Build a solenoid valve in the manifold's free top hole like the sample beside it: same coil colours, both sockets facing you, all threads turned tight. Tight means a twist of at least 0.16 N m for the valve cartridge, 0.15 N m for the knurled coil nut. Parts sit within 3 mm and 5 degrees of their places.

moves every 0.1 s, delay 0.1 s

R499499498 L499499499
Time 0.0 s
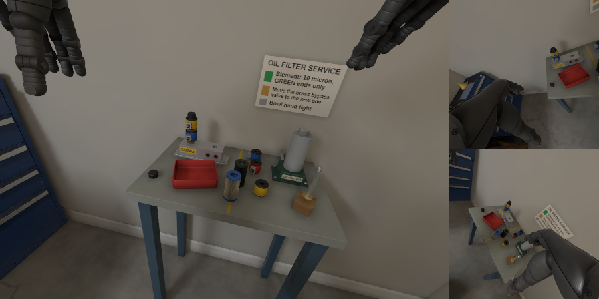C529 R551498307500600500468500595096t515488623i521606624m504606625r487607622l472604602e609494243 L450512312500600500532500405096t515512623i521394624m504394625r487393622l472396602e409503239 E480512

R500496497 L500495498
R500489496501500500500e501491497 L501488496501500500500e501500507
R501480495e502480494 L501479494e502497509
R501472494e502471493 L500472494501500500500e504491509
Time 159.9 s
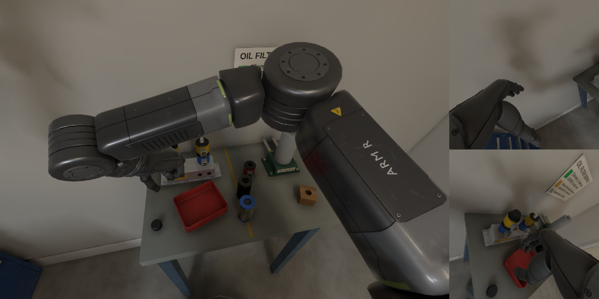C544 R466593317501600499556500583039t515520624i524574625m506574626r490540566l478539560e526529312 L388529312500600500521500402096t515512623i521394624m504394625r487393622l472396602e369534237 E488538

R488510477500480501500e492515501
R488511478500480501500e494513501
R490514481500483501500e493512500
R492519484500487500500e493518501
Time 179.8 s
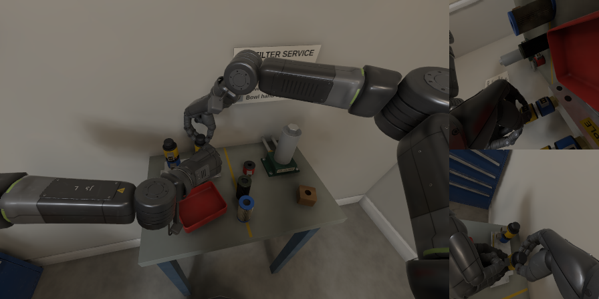C544 R486585351500600499408500538022t515528624i524565626m506564625r490540565l479539559e581536315 L487594342481531593402500479004t515467624i516440625m507455562r490457556l478458551e398560281 E488538

R500499499500502500500i499492498m500494498r500500497l501500497
R500499499500516500500t500509498i499495499m500496499r500500497l501500498e498488498
R500499499500532499500l500500498
R500499499500543499500r500500497l500500498
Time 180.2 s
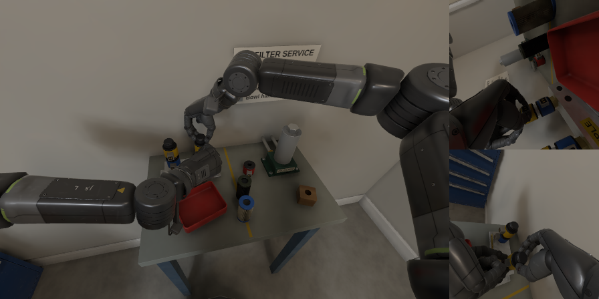C544 R485585350500600499414500550020t515529624i524564625m506564625r491540561l479539556e581535314 L487594342481531593402500479004t515467624i516440625m507455562r490457556l478458551e398560281 E488538

R500499499500546499500l500500498
R500499499501550500500r499500497l500501498
R500499499501555500500
R500499499500559500500
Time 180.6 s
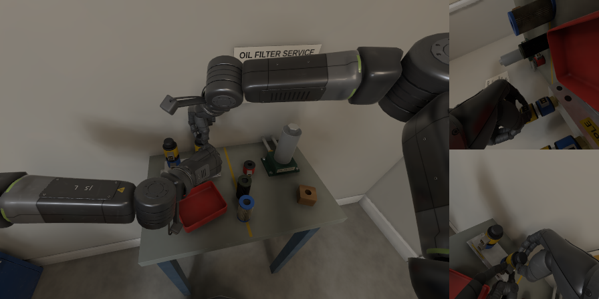C544 R486585350500600499460501592020t514528624i524564625m506564625r490540558l479540553e575526314 L487594342481531593402500479004t515467624i516440625m507455562r490457556l478458551e398560281 E488538

R500499500500561500500r500501499l500501498e444488502
R500499500500562499500t502511497i499494498m500495498
R500499500500562499500t502513497i499494498m500495498r500502499
R500499499500560499500t502514496i499494498l500501499e446507498
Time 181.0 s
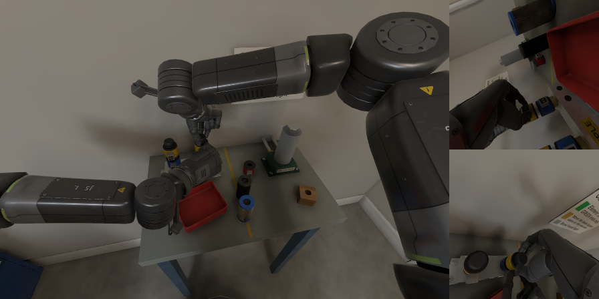C544 R486585351500600499540501592020t514528624i524563625m506563625r490541557l478541551e555521315 L487594342481531593402500479004t515467624i516440625m507455562r490457556l478458551e398560282 E488538

R500499499500555500500m500495498
R501499499500536500500t502509498i500497499m500497499e469502495
R501499499500502500500t501501500i500499500m500499500l500499500
R501498500500469500500t501499500i500501500m500501500r500499500
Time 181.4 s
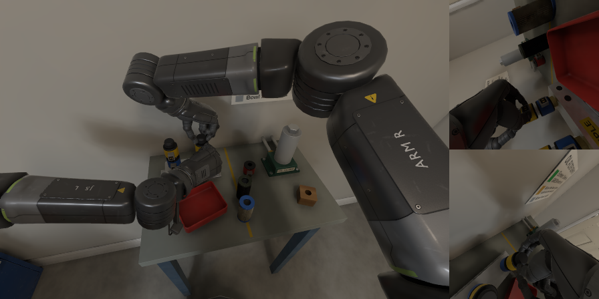C544 R486585350500600500585500552020t513528624i524564625m506564625r490542557l478542551e538524314 L488594342481531593402500480004t515467624i516440625m507455562r490457556l478458551e398560281 E488538

R501499500499449501500t500498500i500501500m500501500
R501499500499442501500t500498500i500502500m500502500e551493502
R501499499499439501500t500498500i500503500m500502500
R501499498500438501500t500498500m500502500e557505500
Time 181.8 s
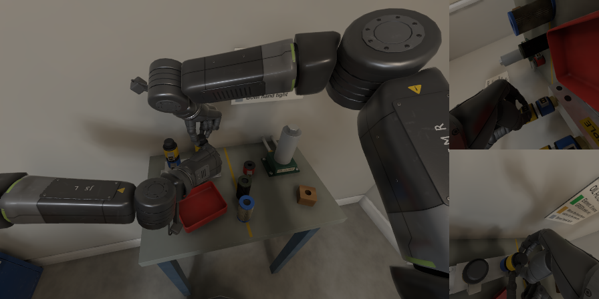C544 R486585351500600499535501594025t514525624i524565625m506565625r490541557l478541551e551520314 L487594342481531593402500480004t515467624i516440625m507455562r490457556l478458551e398560281 E488538

R501499498500438501500i500502500m500502500r500500501l501500501
R501499498500440501500t501500500i500502500m500502500r500500503l501499503e551517498
R501499499500445501500m500502500
R500499500500449501500t501502500i500499500m500499500r500500508l501499508
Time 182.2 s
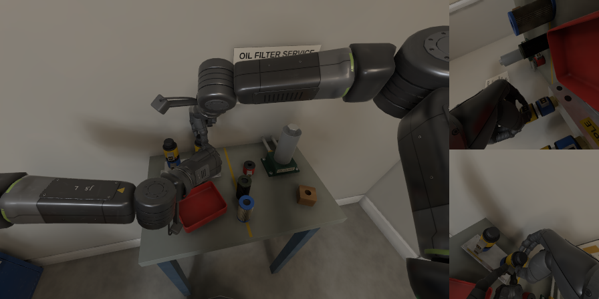C544 R486585350501600499447501585029t514524624i524568625m506568625r490541559l478540553e575526314 L487594342481531593402500480004t515467624i516440625m507455562r490457556l478458551e397560281 E488538

R500500500500454501500t501505500i500496500m500495500
R499499500500456502500
R500499499500477501500t500505500i500496500r500500502e505513502
R500499499500508501500t500502500i500499500
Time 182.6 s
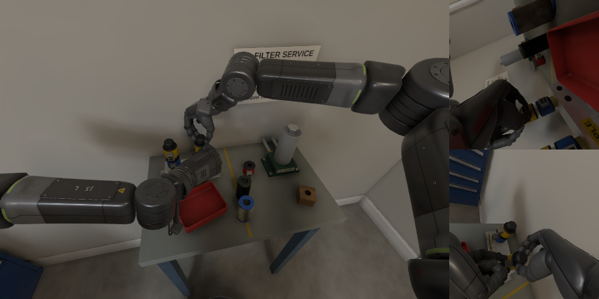C544 R485585351500600499412500548023t515527624i524566625m506564625r490541566l479539560e581533314 L487594342481531593402500479004t515467624i516440625m507455562r490457556l478458551e398560281 E488538

R500499498500533500500t500508498i499497499m500497499r500500498l500500498 Lt503486496
R500499499500544500500t501509497i499496498m500496498r500500497
R500499499500547499500i499496499l501500497
R499499499500553499500t502509498i499494499m500494498r500500497l501500497
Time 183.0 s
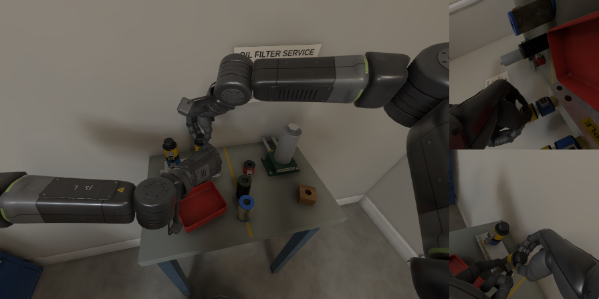C544 R486585350500600499439501579021t515529624i524565625m506564625r490540564l479539558e579528313 L487594342481531593402500479004t515467624i516440625m507455562r490457556l478458551e398560281 E488538

R499498500500558499500t501509498r500500497
R500498500501562500500t501510498l500500498e446485502
R500498500501562500500t501513497r500500497l500500498
R500498499500563499500t502515496i499494498m500495498l500500498e440496499
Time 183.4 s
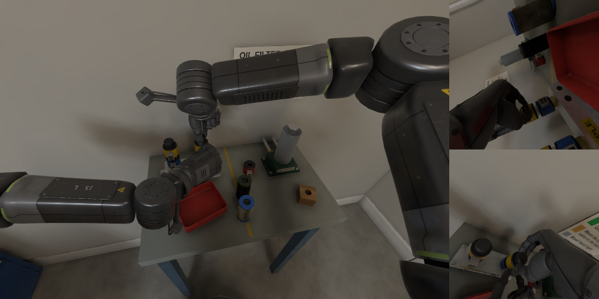C544 R486585351500600499512501599020t515528624i524564625m506563625r490540561l479540555e563522314 L487594342481531593402500479004t515467624i516440625m507455562r490457556l478458551e398560281 E488538

R500499499500561499500t502516496r500501497l500501498
R500498499500556499500t503515496l500501498
R500498499500548500500t502512497i499496499m500496498e461511497
R501498499499517500500t501504499i500498499m500498499r500499500l500499500
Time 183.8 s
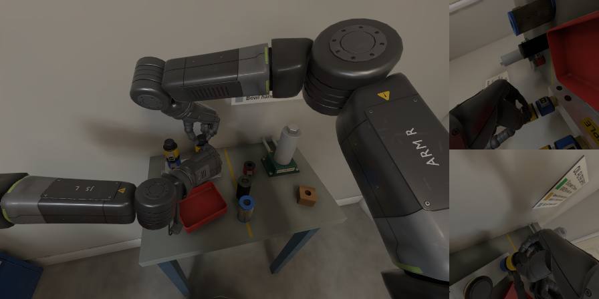C544 R486585351500600500583500556020t514528624i524564625m506563625r491541558l479541552e539524314 L487594342481531593402500480004t515467624i516440625m507455562r490457556l478458551e398560282 E488538

R501498500499482500500t500499500i500501500m500500499r500499501l500499501
R501498500500455501500t500498500i500501500m500501500e536489502
R501499499500443501500t500498500i500502500m500502500r500500501
R501499499500440501500t500498500i500503500m500502500
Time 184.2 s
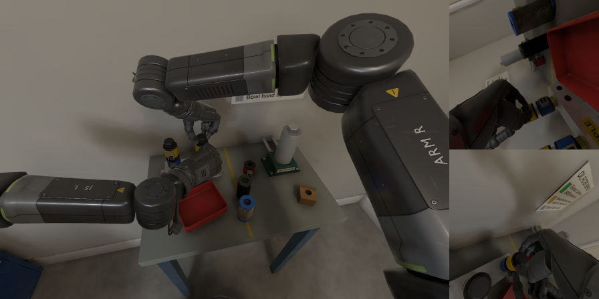C544 R485585351500600500551500586025t514525624i524565625m506565625r491540559l478540553e549521314 L487594342481531593402500480004t516467624i516440625m507455562r490457556l478458551e398560281 E488538

R501500499499439500500t500498500i500503500m500503500e556504501
R501500499499439501500m500503500r500500501l500500501
R501499498500439501500t501499500i500502500m500503500r500500503l500500503e554513497
R501499499500443501500t501500500r500500504l501500504
